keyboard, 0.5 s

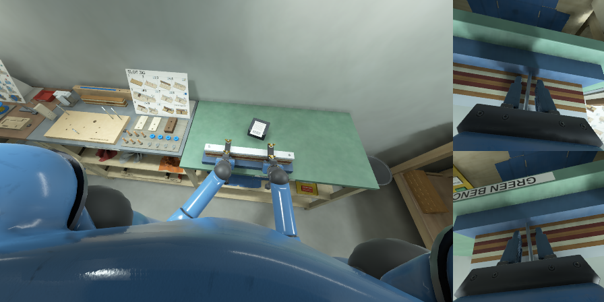R 240 780 375, 8 74 66, -99 0 12, 30. L 1 780 404, 8 74 66, -99 0 12, 30. Base. Camera 854, 0 86 51, 100 0 0

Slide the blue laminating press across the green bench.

R> x30 L> x30
